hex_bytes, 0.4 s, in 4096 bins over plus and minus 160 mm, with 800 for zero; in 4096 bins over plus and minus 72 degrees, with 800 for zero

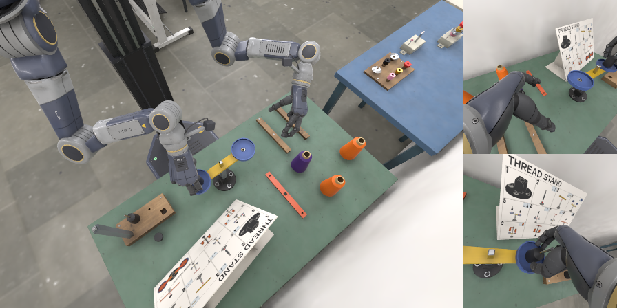R -124 695 217, 6 100 5, 19 3 -98, 38, tips 15 20 124, 24 73 125, 6 73 125, -10 41 59, -22 40 53. L 158 697 429, -56 79 -23, -37 0 93, 96, tips 15 11 124, 24 -103 125, 6 -104 125, -10 -40 66, -22 -39 60. Base. Camera 900, -1 92 40, 100 1 0

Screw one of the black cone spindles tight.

8067FD7F87FF8052E39698008008008008008008008008008017FA82C7FD7FD828805800801800800800000800800800800800800800800800800800800800800800800800800
